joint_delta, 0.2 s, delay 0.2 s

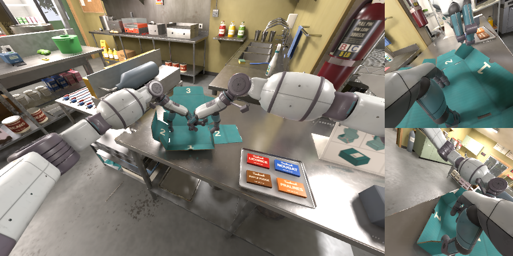R joints 107 46 -88 102 110 -55 -42, 673 -50 110, 1 6 -100, 0 100 6, 37, tips 22 17 144, 24 94 138, 9 54 92. L joints 87 31 -62 74 98 -74 -46, 787 65 25, -14 -5 -99, -13 99 -3, 85, tips 24 -6 153, 29 -109 155, 6 -113 155. Torso joints 472. Base. Head 0 42. Camera 204 1 550, 74 0 -67, 0 -100 0

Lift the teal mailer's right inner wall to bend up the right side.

R484544516437571444371496t502504494i501497497m500500501 L501474498436520476476499t498499500m500500501 B500500500
